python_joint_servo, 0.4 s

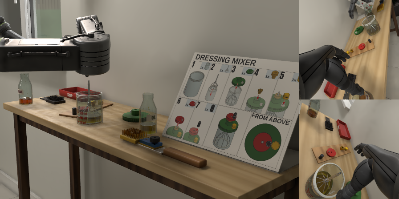R joints 88 40 -77 103 81 -62 15, 540 -48 181, 5 5 -100, 64 77 7, 81, tips 13 -31 89, 18 110 90, 3 110 91, -10 109 89, -26 102 73. L joints -3 101 12 114 119 -54 -23, 447 320 212, 6 -7 -100, -71 70 -9, 77, tips 13 5 104, 18 -84 106, 3 -84 105, -11 -84 102, -23 -81 89. Torso joints 683. Base. Camera -256 -1255 394, 65 73 -21, 74 -67 1
right.servo_j([1.536, 0.691, -1.343, 1.804, 1.415, -1.077, 0.259])
right.gripper.move(0.081)
right.move_thumb(0.013, -0.031, 0.089)
right.move_index(0.018, 0.110, 0.090)
right.move_middle(0.003, 0.110, 0.091)
right.move_ring(-0.010, 0.109, 0.089)
right.move_little(-0.026, 0.102, 0.073)
left.servo_j([-0.049, 1.757, 0.208, 1.996, 2.082, -0.945, -0.407])
left.gripper.move(0.077)
left.move_thumb(0.013, 0.005, 0.104)
left.move_index(0.018, -0.084, 0.106)
left.move_middle(0.003, -0.084, 0.105)
left.move_ring(-0.011, -0.084, 0.102)
left.move_little(-0.023, -0.081, 0.089)
torso.move(0.683)
base.move(0.000, 0.000, 0.000)

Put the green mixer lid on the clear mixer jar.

right.servo_j([1.521, 0.685, -1.350, 1.763, 1.401, -1.063, 0.247])
right.move_thumb(0.012, -0.028, 0.091)
right.move_index(0.018, 0.108, 0.091)
right.move_middle(0.003, 0.109, 0.091)
right.move_ring(-0.010, 0.106, 0.092)
right.move_little(-0.025, 0.102, 0.074)
left.servo_j([-0.051, 1.758, 0.209, 1.996, 2.083, -0.944, -0.407])
left.move_middle(0.003, -0.084, 0.106)
left.move_ring(-0.011, -0.085, 0.102)
left.move_little(-0.023, -0.084, 0.088)
base.move(0.000, 0.000, -0.001)
